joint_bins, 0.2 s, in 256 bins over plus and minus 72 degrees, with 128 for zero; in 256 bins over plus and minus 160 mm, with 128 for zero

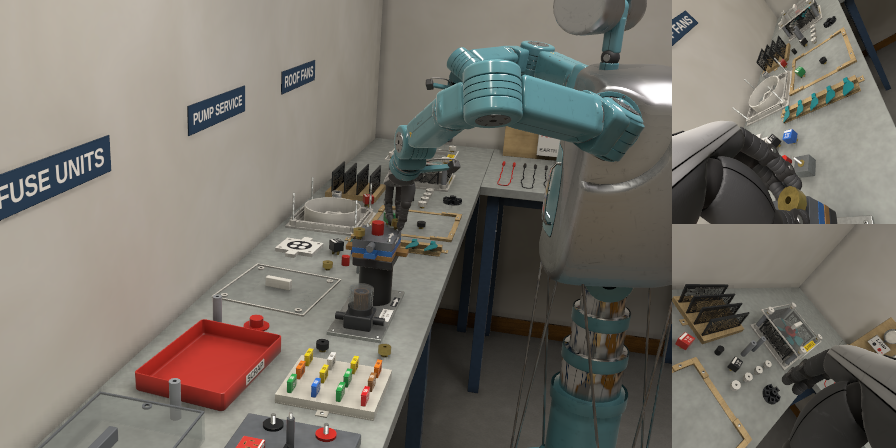R joints 111 62 -100 123 70 -115 129, 427 -361 270, 0 0 -100, 26 -97 0, 96, tips 15 -12 123, 24 105 124, 6 106 125. L joints 123 49 -135 117 95 -24 1, 451 162 178, 0 0 -100, -52 85 0, 16, tips 15 -31 124, 24 -61 125, 6 -63 125. Torso joints 328. Base. Camera 166 1733 699, 25 -92 -32, -96 -27 4

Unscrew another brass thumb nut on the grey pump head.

129 128 129 128 129 127 128 255 128 128 128 128 128 128 128 128 128 126 131 133 136 90 118 180 5 128 128 129 128 128 128 128 128 128 125 128 128 128
